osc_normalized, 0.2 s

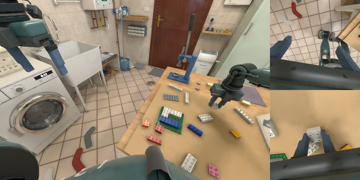R 528 -358 71, 1 -1 -100, -20 -98 0, 30. L 333 328 336, 0 0 -100, 0 -100 0, 110. Base. Camera 112 14 488, 74 12 -66, 16 -99 0

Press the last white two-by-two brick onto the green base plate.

[-0.121, 0.247, 0.033, 0.000, 0.011, -0.024, 1.00, 0.000, 0.000, 0.000, 0.000, 0.000, 0.000, -1.00, 0.000, 0.000, 0.000]
